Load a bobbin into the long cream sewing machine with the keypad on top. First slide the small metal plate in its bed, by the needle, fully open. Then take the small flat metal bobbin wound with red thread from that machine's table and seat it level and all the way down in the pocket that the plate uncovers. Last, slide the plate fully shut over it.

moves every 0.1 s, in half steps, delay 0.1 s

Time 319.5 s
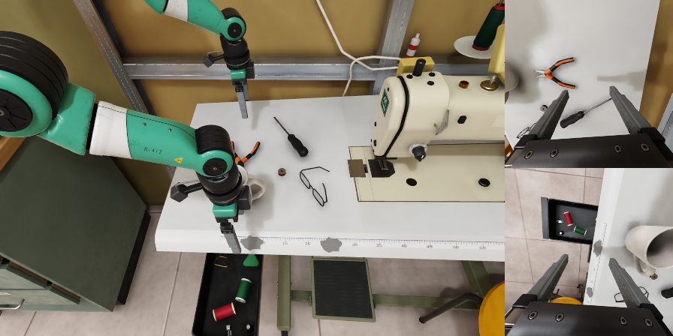C550 R478641324500600500504500600080e436536314 L480641429500600500504500600080e438536417

hold
R501502498
R504508493500502496500e488514493
R512516484501502489500e472530484
R515524474503504483500
R517524470505506480500
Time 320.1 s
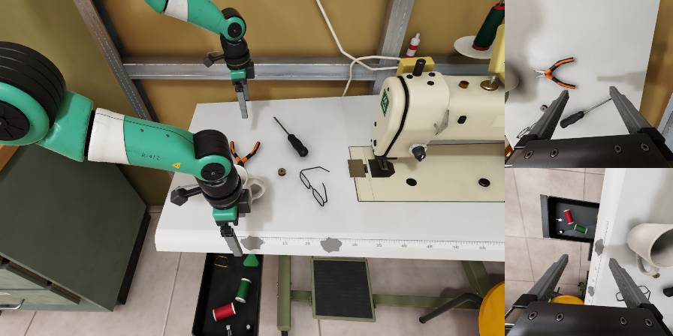C550 R479643321505600501505499600080e432540312 L480641429500600500504500600080e438536417

R513520473505506480500
R507512479503504486500
hold
R502502497500500496500
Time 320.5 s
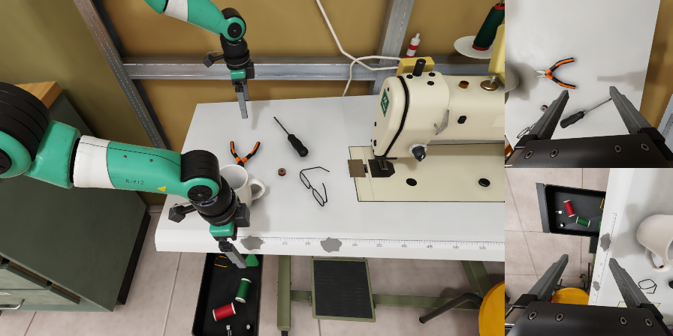C550 R481645317514599503507496600080e425547308 L480641429500600500504500600080e438536417

hold
hold
hold
hold
L504502498501500498500
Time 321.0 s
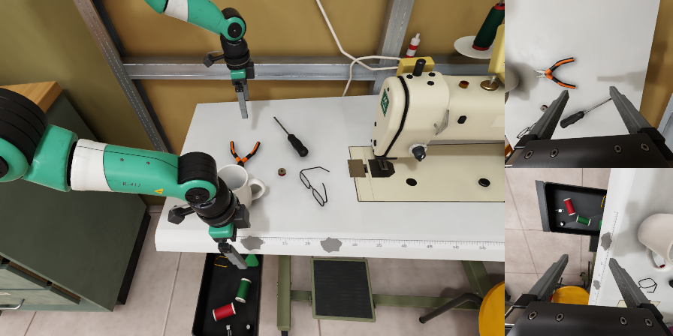C550 R481645317515599503507496600080e424547308 L480641429500600500504500600080e438536417

L518504485502502492500e492512486
L536510465504506484500e480528470
L553512443505508475500e467542456
L560510431504510468500e459548451
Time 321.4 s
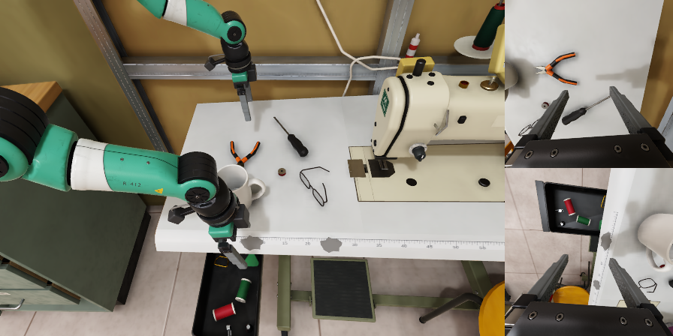C550 R481645318515599502507496600080e424547308 L486642423510599502507497600080e436540413

L552504433503508470500
L534500453501506478500
L517498475
hold
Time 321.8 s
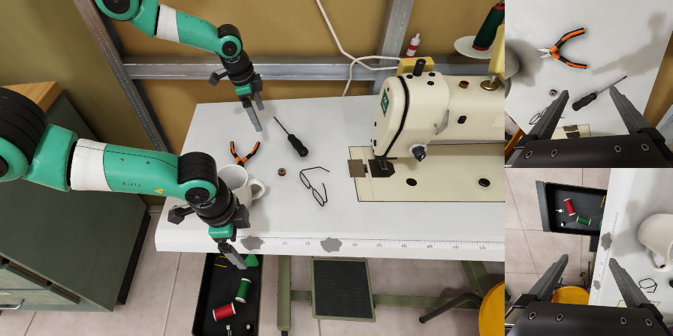C550 R481645317515599502507496600080e424547308 L491642415521598503510495599080e430546407

hold
hold
hold
R499504486501502494500 L508498486500502496460
R497506473501504487500 L517496470500504488460
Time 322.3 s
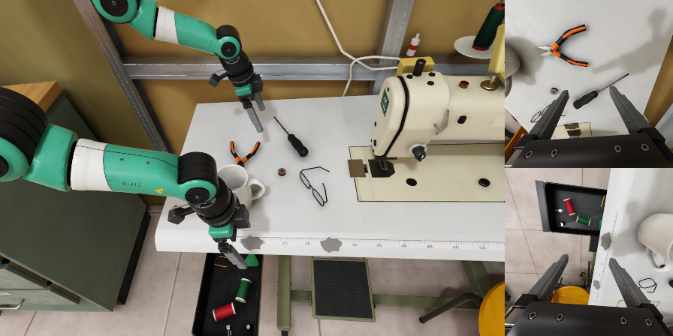C550 R481645317516599503507496600080e424548308 L492642415522597503510495599078e429546407

R490504457502506480500 L522494453499506481460
R485498453502508476500 L523490444498506478460
R479488449501508473500 L524486438498506478460
R471478446500510472500 L521482434498508476466
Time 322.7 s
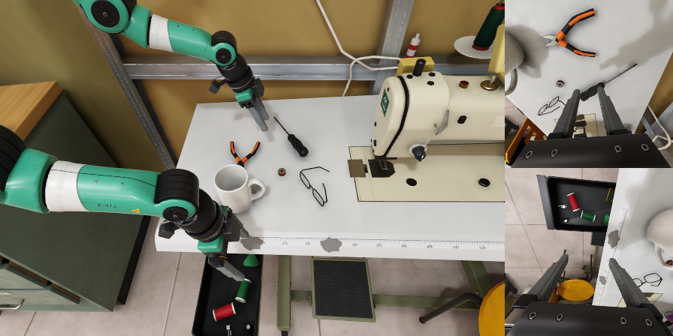C550 R478645308530595503511494599080e409556303 L497640405535594501513494599013e424550403

R462462446499510469500 L519476430496508475500
R453448446497510469500 L514472427494510474500
R447432447495510468500 L511466424492510473500
R442420449495510468500 L507464423492510473500
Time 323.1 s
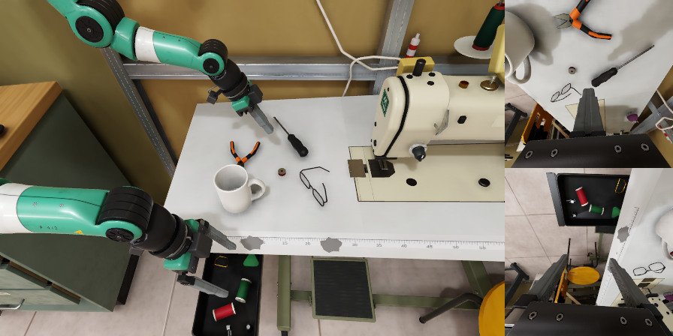C550 R470636299547588499516493598080e387561301 L499635392549587496518495598000e415555399

R437408453494510469500 L501460425490508473500
R435398456494510469500 L498458427489508475500
R437390462493510471500 L493456432489510475500
R438386467492510473500 L491456435490510478500
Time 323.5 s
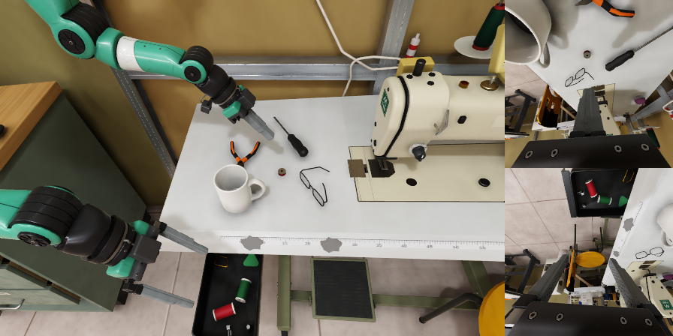C550 R460621293559580494520493598080e364560303 L499629381559580489521497598000e406558397

R442388472491510474500 L487456442490508481500
R448396478492508477500 L487460449491508483500
R465428485 L489472466
R483462493 L495486484497504494500
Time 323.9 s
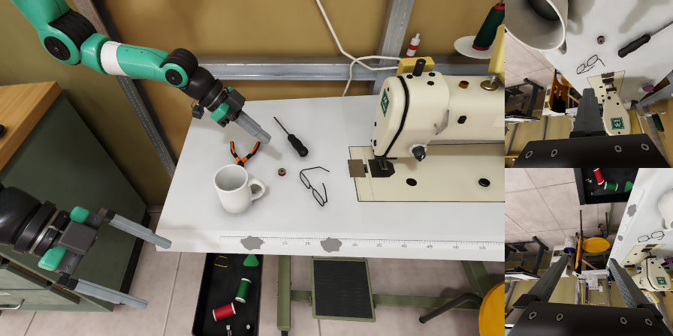C550 R451603289569571488523494597080e349554306 L496622372566573482526500597000e399560397

hold
L501498498
hold
hold
B503501500
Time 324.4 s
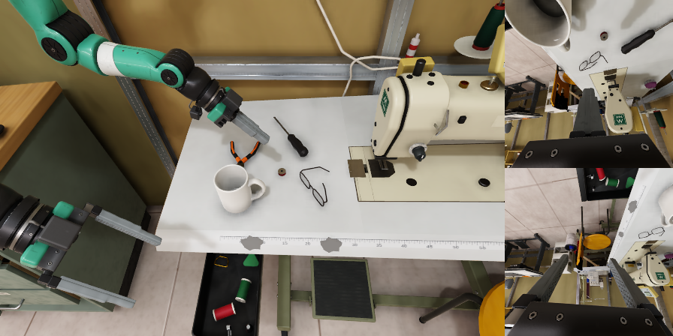C550 R451602289569571488523494597080e348554307 L496622372567572482526500596000e398560397

B512503500
B525506500
B538509501
B548511501
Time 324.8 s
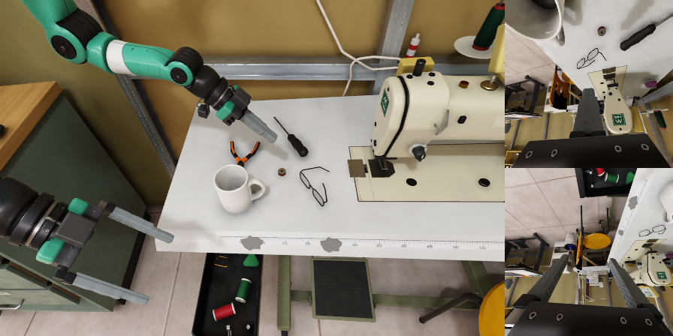C550 R463602291569571488523494597080e358554309 L508622374567572482526500597000e408560399

B555513501
B560514501
B561515501
B559514501
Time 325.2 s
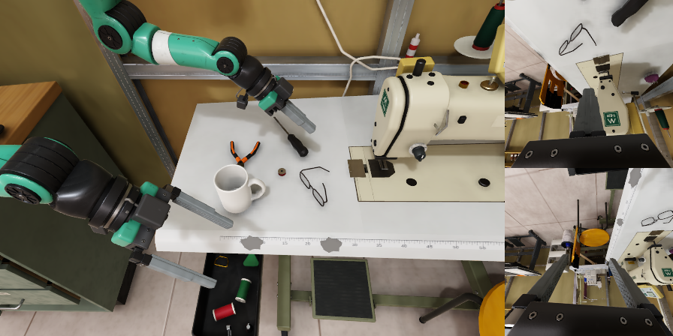C550 R486602296570571488523494597080e383554314 L531622379567572482526500597000e433560404

B555513501
B547511501
B537509501
B525506500
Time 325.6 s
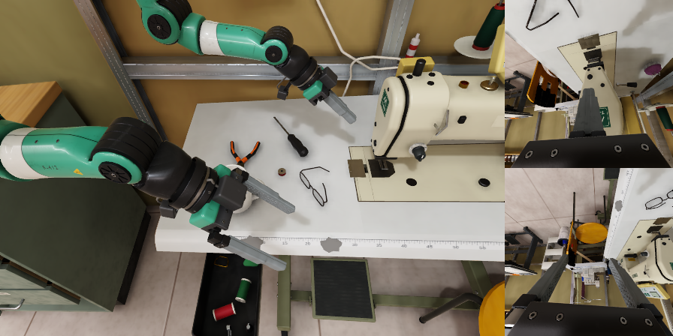C550 R507602300570571488523494597080e404554318 L552621384567572482526500597000e454560408

B512503500
hold
hold
hold
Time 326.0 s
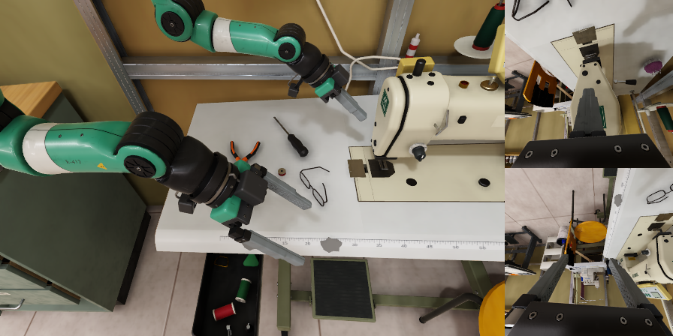C550 R510602301569571488523494597080e407554318 L555622384567572482526500597000e456560409

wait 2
R500502500 L500502500
R500510500e500510500 L500510500e500510500
R500522500e500522500 L500522500e500522500
R500538500e500538500 L500538500e500538500
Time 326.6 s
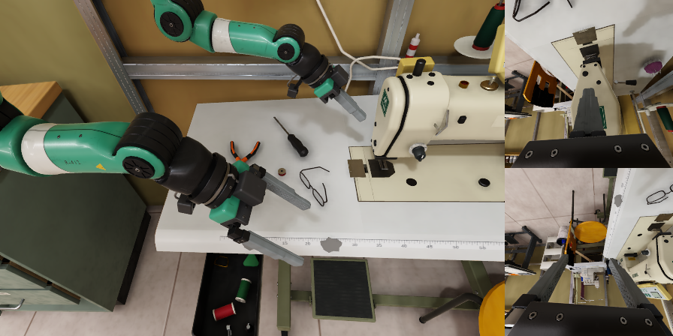C550 R510603301570571488523494597080e407555318 L555623384567572482526500597000e457561409

R500552500e500548500 L500552500e503548499
R500562500e500554500 L500562500e503552499
R500562500e500554500 L500562500e503554499
R500558500e500554500 L500558500e503554499
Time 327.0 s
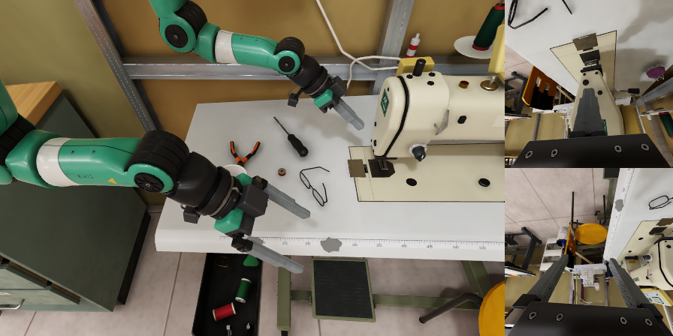C550 R510612301569571488523494597080e407564318 L555632384567572482526500597000e457570409

R500554500e500554500 L500554500e500554500
R500552500e500554500 L500552500e500554500
R500554500e500554500 L500554500e500554500
R500552500e500554500 L500552500e500554500
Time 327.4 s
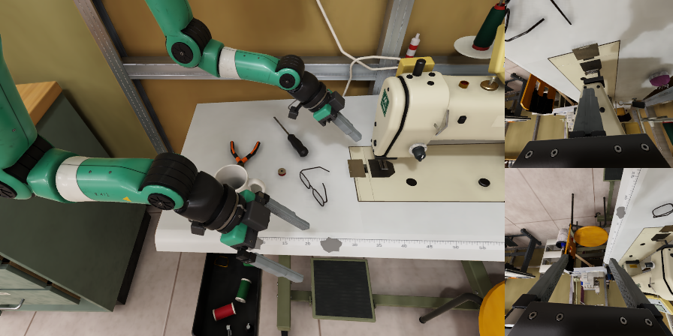C550 R510622301570571488523494597080e407573318 L555641384567572482526500597000e457579409

R500552500e500554500 L500552500e500554500
R500552500e500554500 L500552500e500554500
R500554500e500554500 L500554500e500554500
R500550500e500554500 L500550500e500554500
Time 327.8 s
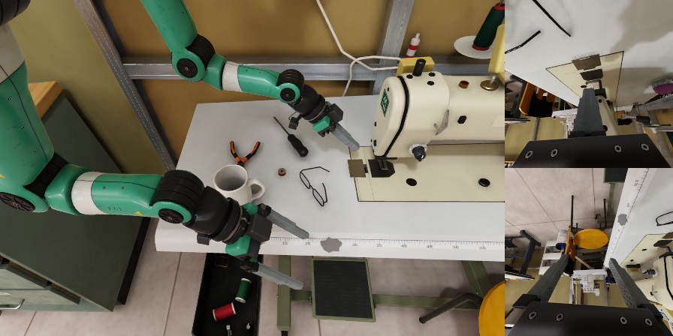C550 R510631301570571488523494597080e407582318 L555650384567572482526500597000e457588409

R500540500e500552500 L500540500e497554501
R500524500e500536500 L500524500e497536501
hold
hold
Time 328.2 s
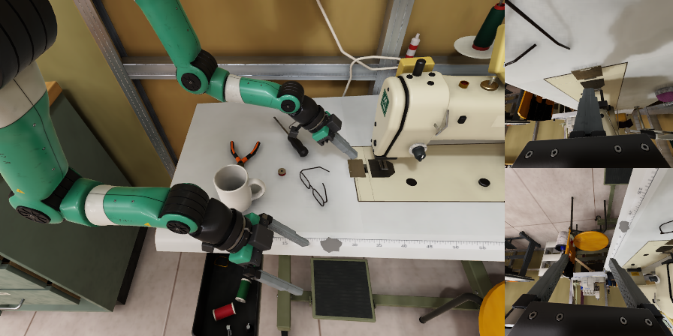C550 R510637301570571488523494597080e407589318 L555656384567572482526500597000e456595409

hold
L503516499
L506532497
L509544496
